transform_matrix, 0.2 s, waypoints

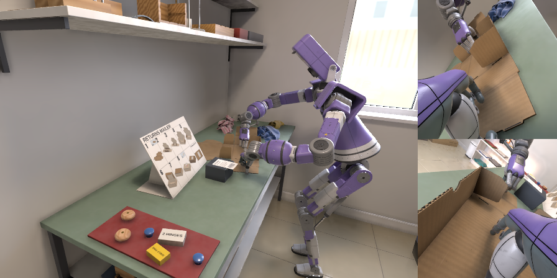R 502 -40 812, 1 1 -100, -1 100 1, 76, tips 15 -16 121, 15 105 123, 6 44 74, -10 40 66. L 480 243 802, 18 -12 -98, -23 96 -16, 32, tips 15 -13 108, 16 -78 108, 6 -44 75, -10 -40 66. Base. Camera 431 1452 1410, 20 -92 -34, -98 -22 2
right matrix: -1.000 -0.012 0.006 0.502 -0.012 1.000 0.012 -0.040 -0.006 0.012 -1.000 0.812; gripper: 0.076; thumb: 0.015 -0.016 0.121; index: 0.015 0.105 0.123; middle: 0.006 0.044 0.074; ring: -0.010 0.040 0.066
left matrix: -0.956 -0.227 0.184 0.480 -0.250 0.961 -0.116 0.243 -0.150 -0.157 -0.976 0.802; gripper: 0.032; thumb: 0.015 -0.013 0.108; index: 0.016 -0.078 0.108; middle: 0.006 -0.044 0.075; ring: -0.010 -0.040 0.066
base: 0.000 0.000 0.000

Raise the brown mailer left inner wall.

right matrix: -1.000 -0.017 -0.005 0.500 -0.017 1.000 0.004 -0.044 0.005 0.004 -1.000 0.792; gripper: 0.061; thumb: 0.012 -0.007 0.123; index: 0.016 0.091 0.127; ring: -0.010 0.040 0.065
left matrix: -0.954 -0.216 0.210 0.481 -0.264 0.934 -0.239 0.237 -0.144 -0.283 -0.948 0.808; gripper: 0.018; thumb: 0.017 -0.018 0.106
